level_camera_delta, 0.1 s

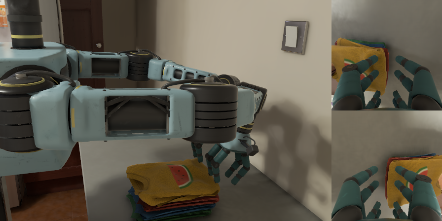R 161 404 706, -24 97 -4, -93 -24 -27, 35, tips 19 -26 131, 19 26 131, -19 26 131, -19 -26 131. L 131 403 815, -22 97 -9, 94 24 26, 35, tips 19 26 131, 19 -26 131, -19 -26 131, -19 26 131. Base. Camera 1292, 1 30 95, 100 -2 0

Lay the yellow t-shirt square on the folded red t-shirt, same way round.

R501489499502500495502t500499500i500500500m500500500r500499500 L500490502502500496502t500501500i500500500m500500500r500500500 B500500500
